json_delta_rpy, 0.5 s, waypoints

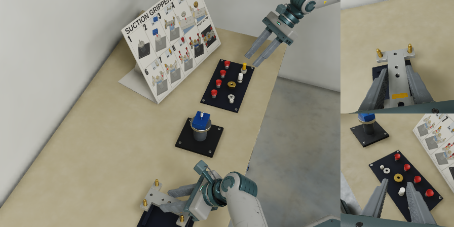R 582 -312 983, 46 50 -74, 73 -68 -1, 40. L 661 316 950, 70 -6 -71, -9 -100 0, 40. Base. Camera 428 942 2062, 23 -63 -75, -94 -35 1

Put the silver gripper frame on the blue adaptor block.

{"right": {"position": {"x": 32.2, "y": 50.0, "z": -5.7}, "rotation": {"roll": 1.2, "pitch": -1.0, "yaw": 37.7}}, "left": {"position": {"x": 7.8, "y": -113.7, "z": 53.2}, "rotation": {"roll": 0.0, "pitch": -0.2, "yaw": -32.4}, "grip": 0.23}, "base": {"forward": 0.4, "left": 0.2, "turn_left": 0.0}}
